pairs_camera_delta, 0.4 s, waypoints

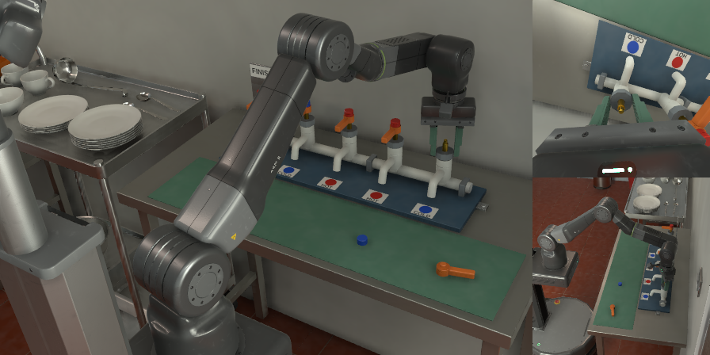R 398 -62 1453, 9 83 55, -97 -4 22, 39. Base. Camera 894, -9 -83 -55

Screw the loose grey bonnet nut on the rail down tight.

position x=+0 y=+1 z=-2 rotation rx=+1.4 ry=+16.2 rz=+11.0 grip=+13 | base forward=+0 left=+0 turn_left=+0.0
